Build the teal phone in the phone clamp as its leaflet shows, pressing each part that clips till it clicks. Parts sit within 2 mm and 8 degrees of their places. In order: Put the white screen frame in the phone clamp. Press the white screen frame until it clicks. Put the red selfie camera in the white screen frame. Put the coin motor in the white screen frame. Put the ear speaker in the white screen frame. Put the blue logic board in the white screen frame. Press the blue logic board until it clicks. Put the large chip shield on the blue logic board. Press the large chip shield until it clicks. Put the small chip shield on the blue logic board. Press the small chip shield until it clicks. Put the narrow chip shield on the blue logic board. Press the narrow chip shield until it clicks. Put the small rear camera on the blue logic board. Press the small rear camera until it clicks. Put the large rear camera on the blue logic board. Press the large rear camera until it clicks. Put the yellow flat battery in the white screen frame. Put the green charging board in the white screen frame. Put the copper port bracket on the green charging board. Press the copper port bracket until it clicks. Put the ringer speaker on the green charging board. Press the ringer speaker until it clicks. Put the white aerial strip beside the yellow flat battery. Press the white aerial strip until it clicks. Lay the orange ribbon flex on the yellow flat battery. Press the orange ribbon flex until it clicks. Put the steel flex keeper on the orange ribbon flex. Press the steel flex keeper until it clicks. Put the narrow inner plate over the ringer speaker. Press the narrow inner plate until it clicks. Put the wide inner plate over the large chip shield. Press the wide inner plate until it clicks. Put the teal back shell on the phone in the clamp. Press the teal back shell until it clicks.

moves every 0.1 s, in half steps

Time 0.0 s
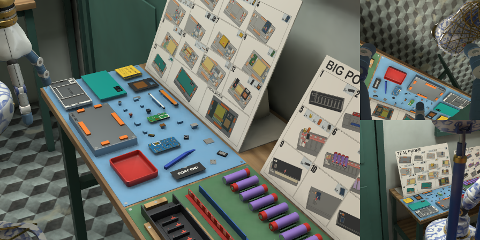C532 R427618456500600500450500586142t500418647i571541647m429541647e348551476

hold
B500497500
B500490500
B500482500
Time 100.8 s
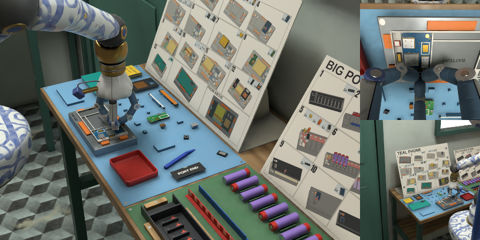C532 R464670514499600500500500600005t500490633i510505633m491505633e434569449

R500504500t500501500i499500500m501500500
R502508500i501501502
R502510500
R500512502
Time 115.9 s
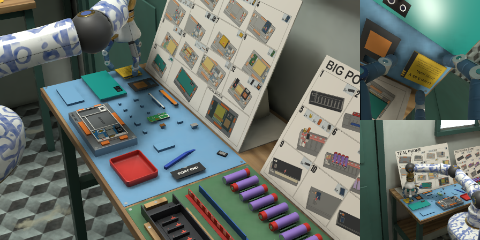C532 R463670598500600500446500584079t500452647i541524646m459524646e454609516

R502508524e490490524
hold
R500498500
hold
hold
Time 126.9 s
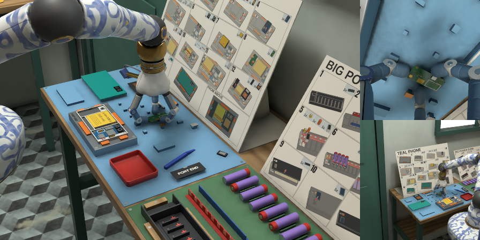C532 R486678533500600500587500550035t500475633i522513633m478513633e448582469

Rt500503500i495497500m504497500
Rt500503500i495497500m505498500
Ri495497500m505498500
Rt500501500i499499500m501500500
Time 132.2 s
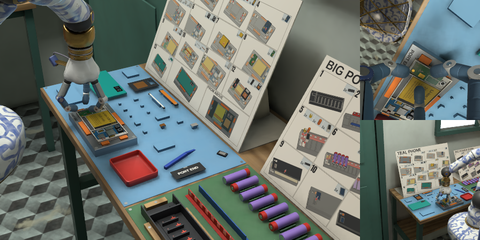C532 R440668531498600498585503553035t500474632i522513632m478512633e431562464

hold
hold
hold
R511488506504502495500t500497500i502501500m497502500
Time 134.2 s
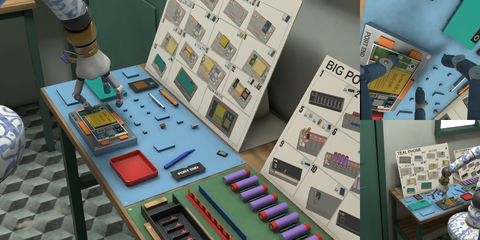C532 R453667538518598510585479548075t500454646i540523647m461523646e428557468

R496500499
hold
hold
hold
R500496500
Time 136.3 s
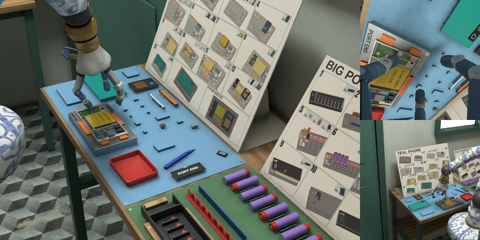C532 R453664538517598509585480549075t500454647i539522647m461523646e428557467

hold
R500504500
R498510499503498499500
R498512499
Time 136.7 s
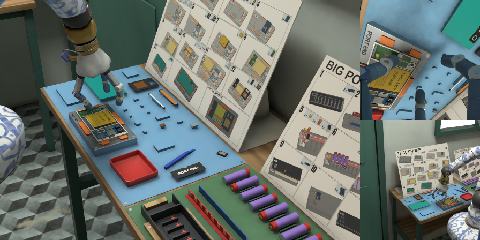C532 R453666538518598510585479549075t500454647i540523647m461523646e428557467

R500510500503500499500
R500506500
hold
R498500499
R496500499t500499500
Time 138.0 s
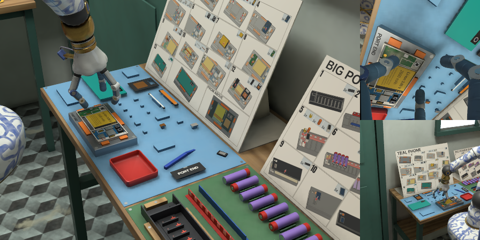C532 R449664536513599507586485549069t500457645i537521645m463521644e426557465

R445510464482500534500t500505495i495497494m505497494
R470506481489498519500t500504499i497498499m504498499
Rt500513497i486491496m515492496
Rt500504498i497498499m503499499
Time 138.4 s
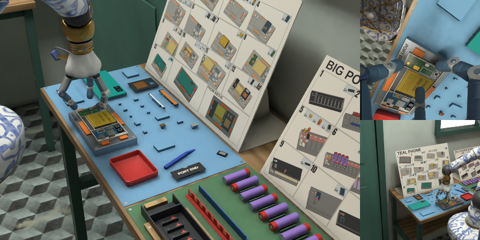C532 R443665532500600501586499550048t500467641i527516641m473516640e429560464

Rt500508496i490494495m509494495
R519498513506502489500t500503498i496498498m504498498
R555494536516504472500t500496503i503502503m497501503e488484515
R558494539517502468500t500487507i513508508m487508508e490484518
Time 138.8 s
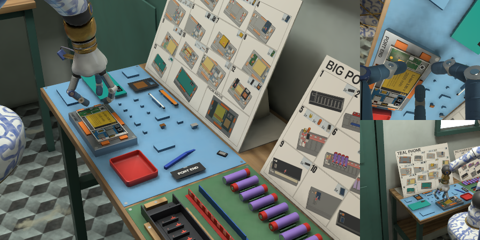C532 R451664537513599507586485549046t500466642i526515641m474515640e428558465

R530496519t500485507i516509508m484509508e492490510
Ri511506504e495494502
Rt500496501
R500500500501500498500m498501500
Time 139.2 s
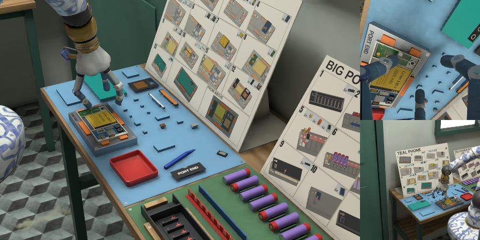C532 R453664538517598510585480548075t500454647i539522647m461523647e427557467

hold
hold
R500506500
R499512502501498498500
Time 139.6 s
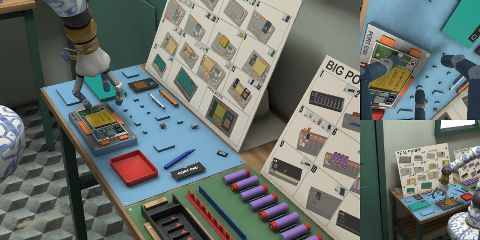C532 R453665538518598510585480548076t500454647i540523647m460523647e427557467

R499512502
R500508500
R498504499
hold
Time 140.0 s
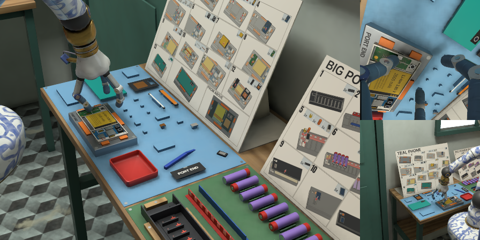C532 R452667538518598510585479549075t500454647i540523647m460523647e428557468

R498500499
R499500497
hold
hold
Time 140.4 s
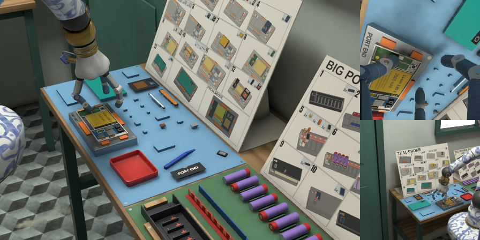C532 R452667538518598510585479549075t500454647i540523647m460523647e428557468

R500496500
R500492500
R500484500
R492480497499500504500t500503499i497499499m502499499
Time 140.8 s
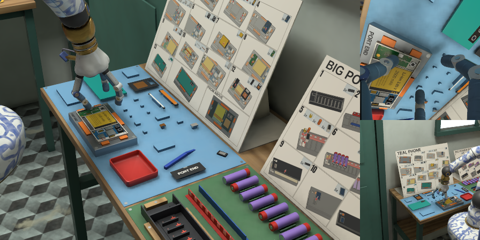C532 R452664538518598510585479549075t500454647i540523647m460523647e427556467

R465494478488500521500t500505496i496498496m504498496
R442510461481500536500t500505496i496498496m504498496
R457508470486500527500t500505494i496497494m505497494
Rt500508499i491494498m510494498
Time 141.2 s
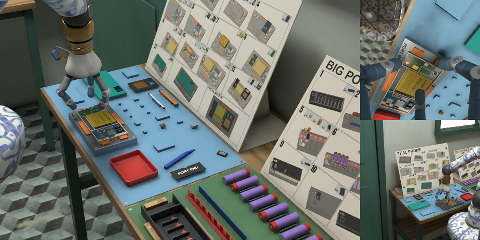C532 R443665532501600501587499550061t500461641i533519641m467519641e428559464

Rt500501498i499499498m501499498
R500502500t500505498i493496498m507496498
R498502499497496501500t500498499i502501498m498501498
R498502499497482501500t500502495i499500494m501500494
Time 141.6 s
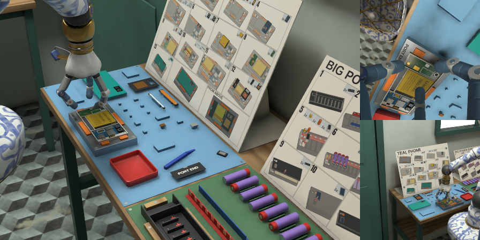C532 R443665532500600500585500553053t500464640i529517639m471517639e429560464

R497504501499464502500t500501495m500500495
R497504501499450502500t500503495i498499495m502499495e521528488
R496504501497440501500t500502496i497498497m503498497
R493502502497438503500t500502498
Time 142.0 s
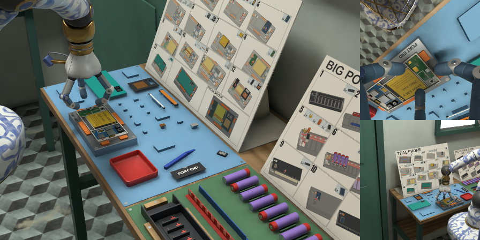C532 R442666532499600498558502582047t500467633i527515633m473516633e433565462

R493500502499438504500t500502499
R495500502499438504500t500502502i495497498m505497498
R495504502499440504500t500507498i488493494m511493494e523530493
R497516503501448503500t500499500i499500500m501500500
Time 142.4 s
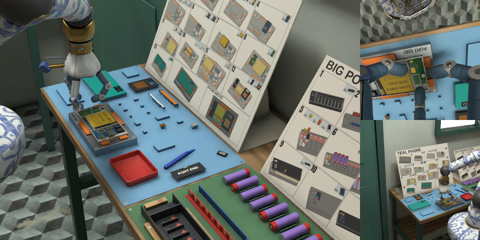C532 R441667533497600497515504599032t500472632i519511629m480511629e438571460

R497526501501460503500t500499499i504503502m496503502
R498520499499478502500
hold
hold
hold
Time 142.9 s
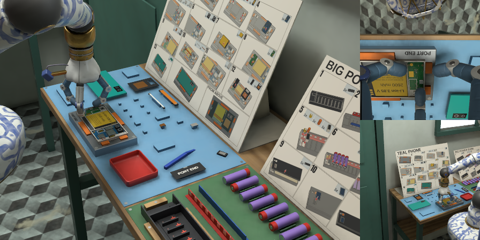C532 R441670533496600496500504600043t500470632i525515632m475515632e441574461

R500504500
R498508499502500501500
R498508499
R500506500
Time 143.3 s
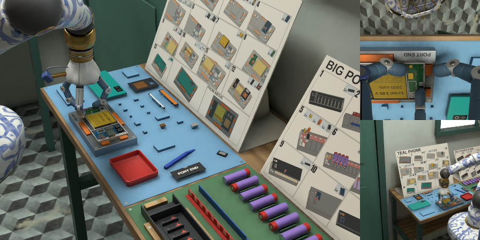C532 R440671533496600497500503600043t500470632i525515632m475515632e441575460

R498504499
R497500497
R495498496
hold
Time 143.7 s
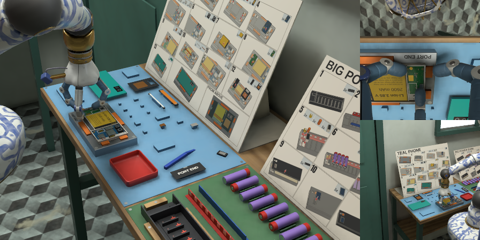C532 R440672532496600497500503600043t500470632i525515632m475515632e441575460

R498500499
hold
R500496500
R502490501
R502486501
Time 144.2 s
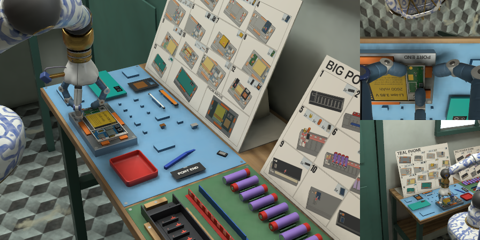C532 R439671532496600497500503600043t500470632i525515632m475515632e440574460

R500484500
R500488500
hold
hold
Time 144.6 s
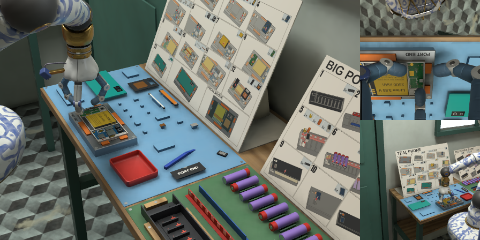C532 R440669532496600497500503600043t500470632i525515632m475515632e439573459

hold
R518502496t500503500i496497500m504497500
R541502493501500498500t500509500i491494500m509494500
R568498487t500510500i490494500m510494500
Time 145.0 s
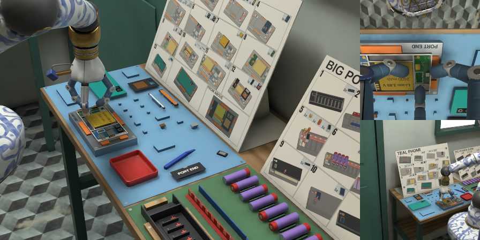C532 R446669531497600498500502600031t500476632i520511632m480511632e440575458

R588494484501500498500t500501499i498499499m502499499e507522481
R596496480501500496500t500507496i491495494m509495494e510528482
R598498481t500501500i497499500m503499500
R599500483501500496500t500502502i498499502m502499502
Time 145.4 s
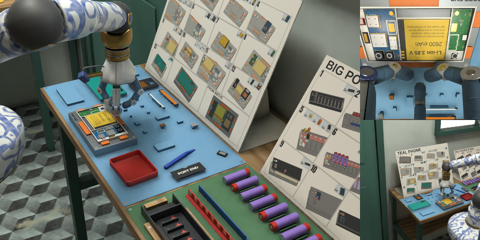C532 R467668527498600499500501600018t500481631i514508630m487508630e442580455

R599502483t500502502
R595504482501500496500t500503499i496497498m504497498
R591508483t500510494i486492490m514492490
R570520486t500501501i501501501m499500501
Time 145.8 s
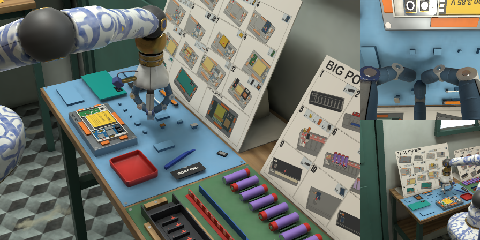C532 R487669524498600500500500600003t500487629i507504627m493504627e446586457

R548528491499500496500
R524518498
hold
hold
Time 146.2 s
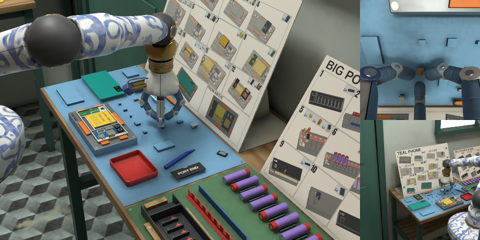C532 R492673523500600500500500600017t500483633i514508633m486508633e448590458

R500498500501500498500
R500500500
R499508502
R501516503
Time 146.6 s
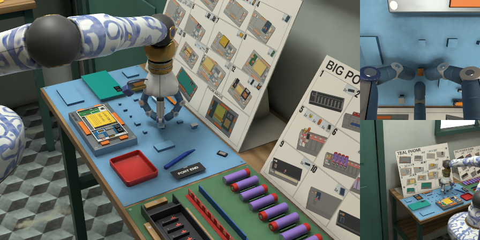C532 R492673523500600500500500600017t500483633i514509633m486508633e448590458

R501516503
R500512500
R500510500
R500506500
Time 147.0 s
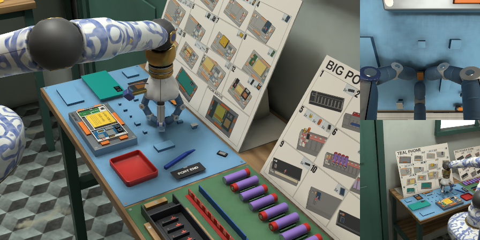C532 R492677524500600500500500600017t500483633i514509633m486508633e449591458

R500502500
Rt500503500i498498500m503499500
Rt500505500i496497500m505498500
Rt500505500i496497500m505497500
Rt500505500i495497500m505497500
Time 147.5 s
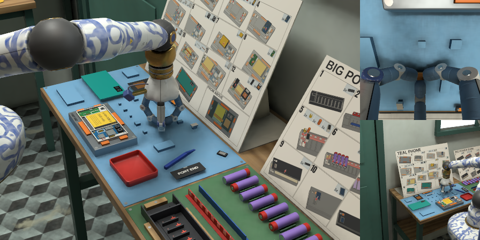C532 R492677524500600500500500600009t500488633i512506633m489506633e449592458

R500500500t500500499i499500499m501499499
Rt500502497i496498496m504498496
Rt500503496i495497495m505497495
Rt500504498
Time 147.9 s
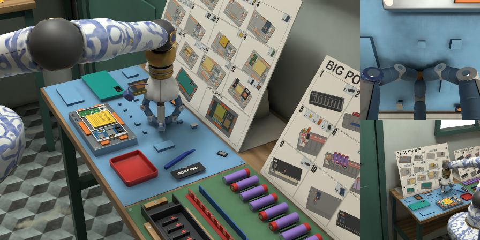C532 R492677524500600500500500600009t500487632i511506633m490506633e449592458

hold
Rt500502499i496498498m504498498
hold
hold
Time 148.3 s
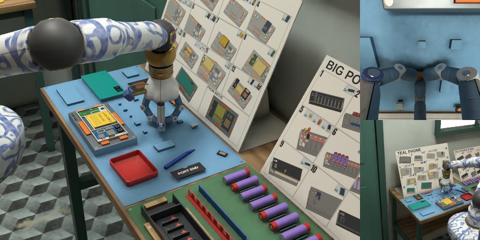C532 R492677524500600500500500600009t500487633i511506633m490506633e449592458

R500492500
R496482501
R477468505
R454458512
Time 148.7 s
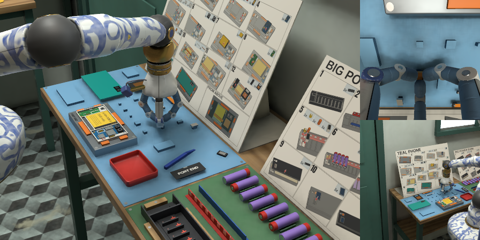C532 R490673524501600500500500600009t500487633i511506633m490506633e448589458

R423466520
R398484526t500503498i496498497m504497497e479468488
R386494529502500501500i495498496m505497496
R386498529i495497496
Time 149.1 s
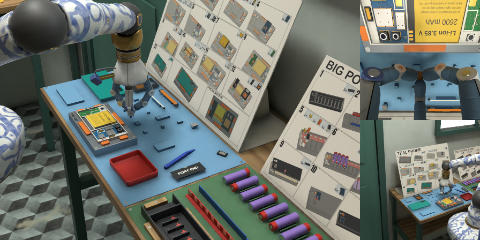C532 R469668529502600500500500600009t500487633i511506633m490506633e443581456

R387504527
R393506527
R419502521
R447498513e501494511
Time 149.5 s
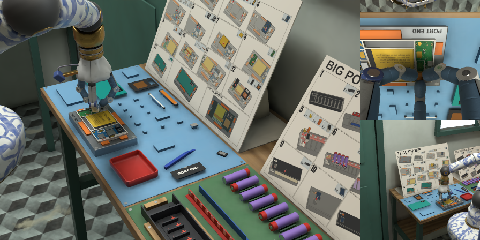C532 R448669534502600500500500600009t500487633i512506633m490506633e440574459

R472498507
hold
hold
hold
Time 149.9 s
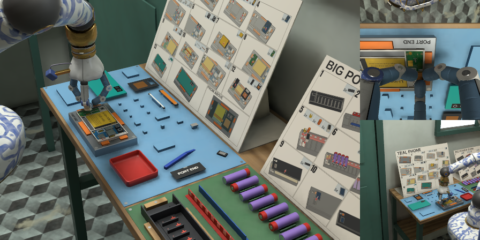C532 R444669535501600501500499600009t500487633i512506633m490506633e440574460

R500508500499500502500
R501514498
R503512499499498502500
R500508500
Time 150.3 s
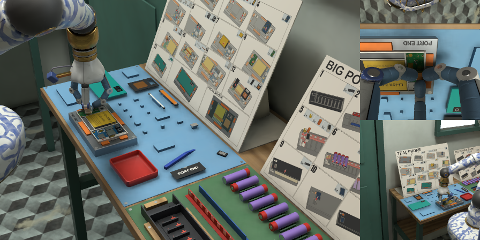C532 R444671535500600500500500600009t500487633i512506633m490506633e441576460

R500504500500500500500
R500502500i496498497m504498497
Rt500501499i498499499m501499499
Rt500499500i501500500m499500500
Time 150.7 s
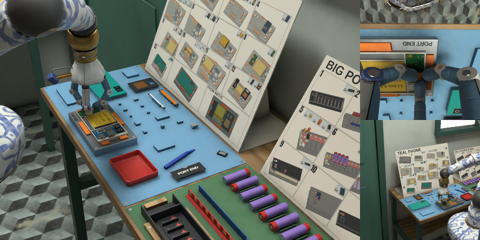C532 R444672535500600500500500600009t500487633i512506633m490506633e442576461

Rt500498500i501501500m499501500
Rt500497500i502501500m498501500
Rt500497500i503502500m497502500
hold
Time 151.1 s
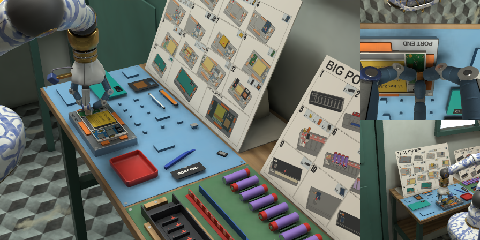C532 R444672535500600500500500600013t500485633i513507633m488507633e442576460

Rm498501500
hold
R500496500
R500492500
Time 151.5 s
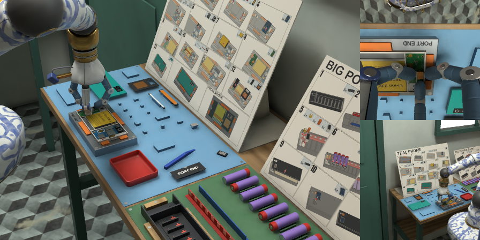C532 R444671535500600500500500600017t500484633i515508633m486508633e442576460

R500486500
R500482500
R500488500
hold
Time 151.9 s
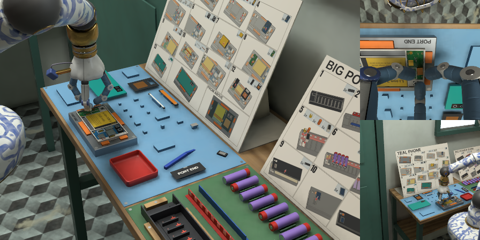C532 R444669535500600500500500600017t500484633i515508633m486508633e440574460

hold
R500504500500530500500t500503500i497499500m503498500
R500508500498558499500t500505500i496498500m505497500
R500508500498560499500t500505500i496498500e494484513
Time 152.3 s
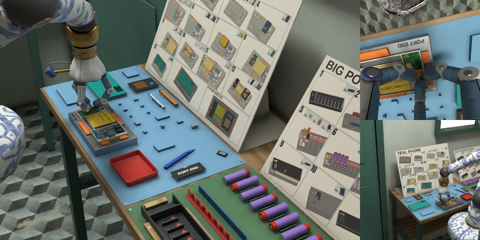C532 R444670535500600499527501596010t500487633i512507633m489506633e440572462

R500508500500552500500t500502500m501499500
R500506500502536501500t500504497i494496496m506496495
R500504500500522500500t500501500i498499500m501499500
R500508500500510500500t500503498i496498497m505498497
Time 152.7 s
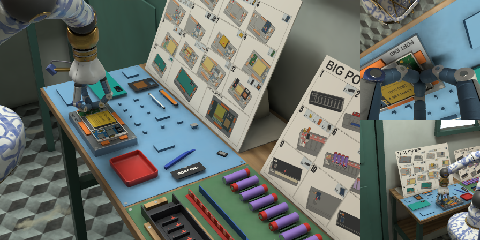C532 R444671535500600500549500587002t500490632i508505631m492504631e439570463

R500512500t500506496i492496494m508496494
R500514500t500500501i501500501m499501501
R500514500i501501502m498502502
R500514500t500497502i502501502m498501502
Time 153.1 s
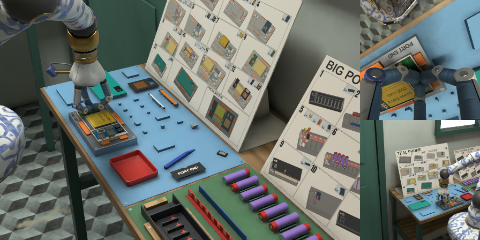C532 R444673535500600500550500587000t500492630i507504630m494503630e439571464

Rt500500501i499499501m501499501
Rt500502499i496498498m504498498
Rt500505498i492496496m508496496
R501510498t500507497i491495494m510495494
R501498498i490495494
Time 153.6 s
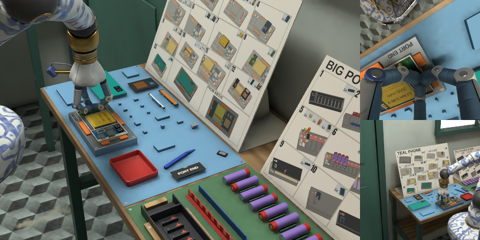C532 R444673535499600500550500587000t500493630i507504629m494503629e439571464

R501486498i491495494m509495494
R500478500t500503498i494497496m505497496
R503476499500502500500t500498501i500500499m499500500
R520486490500506500500t500489502i509505502m490505502
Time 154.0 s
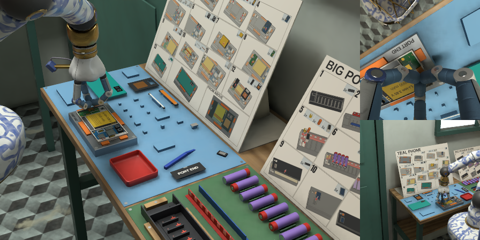C532 R445669534500600500551500586001t500491631i507504630m493504630e437569463

R541496480500510500500t500488503i510506503m489506503
R567500466500514500500t500491501i508505502
R589498457500516500500e502522469
R600496450498518499500i502501500e506526470
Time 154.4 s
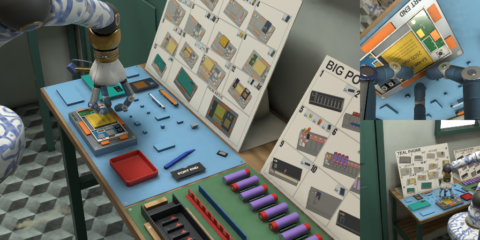C532 R461668527499600500560500580022t500480632i516510632m484509633e437572457

R602496450499518497500
R600496450499518497500
R602496450501518498500
R602498450501518498500
